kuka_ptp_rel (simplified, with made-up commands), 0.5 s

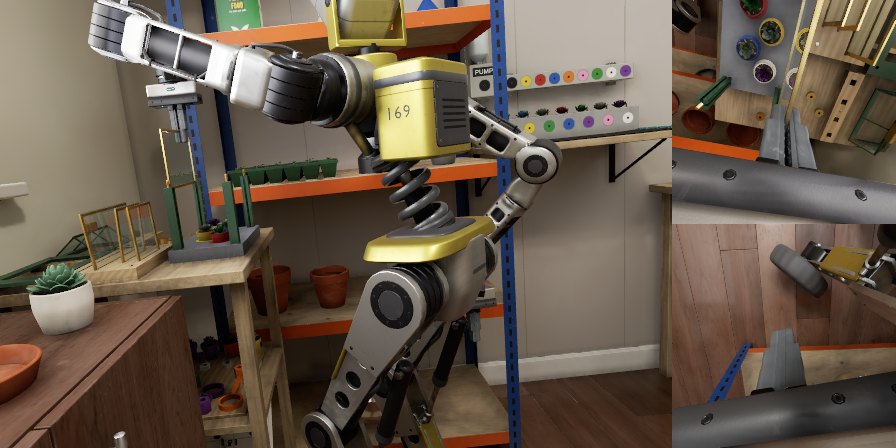R joints -58 10 4 100 -158 48 -150, -24 -270 528, -9 11 -99, 64 77 3, 0. L joints 119 31 -101 83 -66 97 1, 479 151 1094, 0 0 -100, 77 64 0, 3. Torso joints 379. Base. Camera -469 763 1033, 63 -76 -17, -77 -62 -10

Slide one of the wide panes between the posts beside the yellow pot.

R: GRIP(0.3)
L: PTP_REL {A1 -5.48, A2 2.08, A3 -4.07, A4 6.33, A5 -4.38, A6 -8.77, A7 2.30}
L: GRIP(0.0)
